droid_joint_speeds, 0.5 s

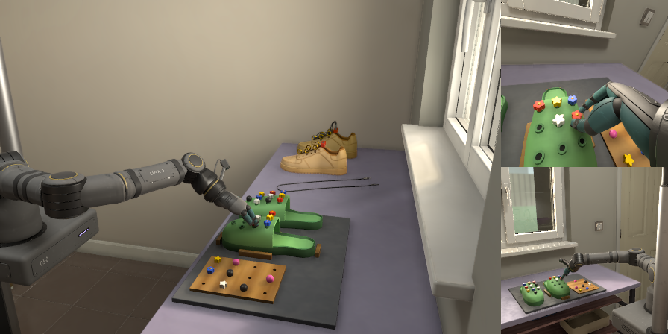R joints 27 88 87 90 -136 70 127, 638 199 103, 38 45 -81, 76 -65 0, 8, tips 14 23 104, 13 50 106, 6 37 57. Torso joints 553. Base. Camera 919 -798 617, -26 91 -33, 96 27 -1

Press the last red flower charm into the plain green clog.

[-0.01, -0.04, 0.03, 0.02, 0.04, 0.04, -0.01, 0.71, -0.003, -0.015, 0.000, -0.002, 0.027, -0.002, 0.000, 0.000, 0.003, 0.000, 0.000, 0.000, 0.000]
